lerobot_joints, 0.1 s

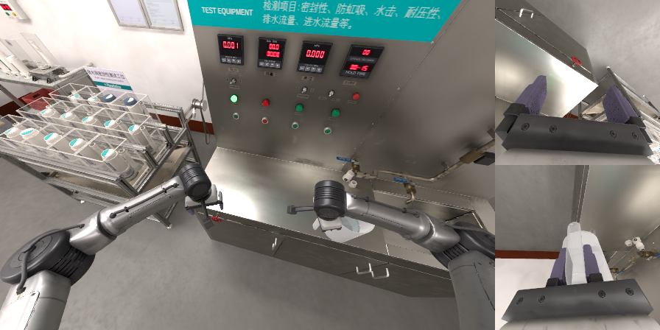R joints 48 57 -59 129 64 -115 160, 379 -307 1086, -4 -29 -96, 99 -14 0, 22. L joints 70 27 -80 98 72 -93 69, 513 82 1071, 0 0 -100, 0 100 0, 94. Torso joints 492. Base. Head -11 52. Camera 234 -15 1635, 61 -12 -78, -19 -98 0
{"right_j1.pos": 48.0, "right_j2.pos": 57.1, "right_j3.pos": -58.7, "right_j4.pos": 129.1, "right_j5.pos": 64.0, "right_j6.pos": -115.2, "right_j7.pos": 160.3, "right_grip.pos": 23, "left_j1.pos": 70.0, "left_j2.pos": 26.8, "left_j3.pos": -79.9, "left_j4.pos": 97.9, "left_j5.pos": 72.5, "left_j6.pos": -93.2, "left_j7.pos": 69.1, "left_grip.pos": 100, "t1.pos": 492.3, "forward.pos": 0.0, "left.pos": 0.0, "turn_left.pos": 0.0, "pan.pos": -10.9, "tilt.pos": 51.5}

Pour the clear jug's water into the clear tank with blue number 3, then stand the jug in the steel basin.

{"right_j1.pos": 48.4, "right_j2.pos": 56.5, "right_j3.pos": -58.9, "right_j4.pos": 129.0, "right_j5.pos": 63.8, "right_j6.pos": -116.3, "right_j7.pos": 160.7, "right_grip.pos": 0, "left_j1.pos": 70.0, "left_j2.pos": 26.9, "left_j3.pos": -79.9, "left_j4.pos": 97.9, "left_j5.pos": 72.5, "left_j6.pos": -93.2, "left_j7.pos": 69.0, "left_grip.pos": 100, "t1.pos": 492.4, "forward.pos": 5.0, "left.pos": 8.9, "turn_left.pos": 0.0, "pan.pos": -10.9, "tilt.pos": 51.5}
